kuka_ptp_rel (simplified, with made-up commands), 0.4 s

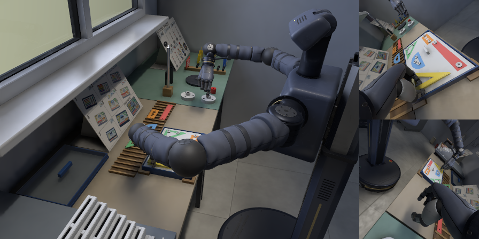R joints 79 54 -77 78 120 -89 -85, 520 -280 112, 0 0 -100, -34 94 0, 22, tips 15 21 124, 15 72 126, 6 43 74, -10 40 66, -22 39 60. L joints 95 64 -114 98 123 -47 -58, 494 262 42, -3 0 -100, -27 96 1, 3, tips 15 -33 125, 16 -59 125, 7 -44 67, -9 -40 59, -21 -37 55. Torso joints 554. Base. Camera -28 1054 816, 40 -75 -52, -87 -49 3

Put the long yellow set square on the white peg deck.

L: GRIP(8.9)
L: SET_thumb({thumb_x -0.2, thumb_y 4.3, thumb_z 0.1})
L: SET_index({index_x -1.1, index_y -4.6, index_z 0.2})
L: SET_ring({ring_x 0.1, ring_y 0.1, ring_z 1.4})
